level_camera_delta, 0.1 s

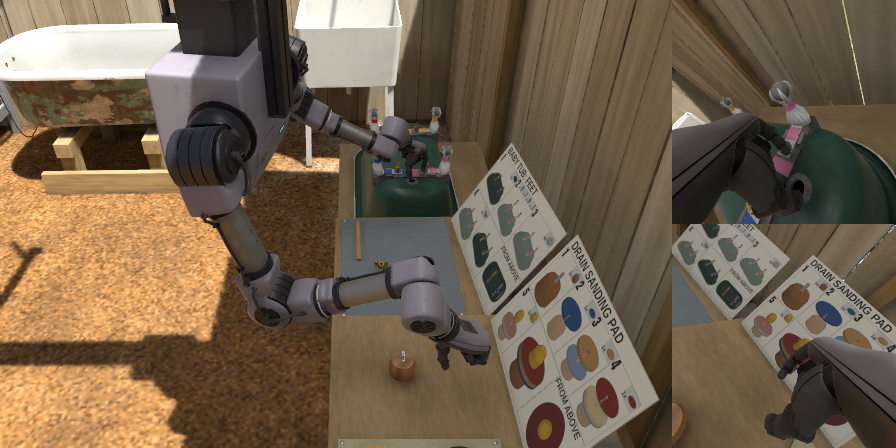R 223 943 789, 0 100 0, 94 0 35, 30, tips 15 15 124, 23 77 125, 5 43 74, -11 40 66, -27 38 59. L 234 1055 1671, 3 100 1, -63 2 -78, 30, tips 14 -15 124, 23 -77 126, 5 -43 74, -11 -40 66, -27 -38 59. Base. Camera 1111, -2 60 80, 100 3 0

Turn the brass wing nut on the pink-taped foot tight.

R500500500500500500499t500500500i500500500m500500500r500501499l500500500 L496500503500500500499t500500500i500503500m500500500r500500500l500500500 B500500500
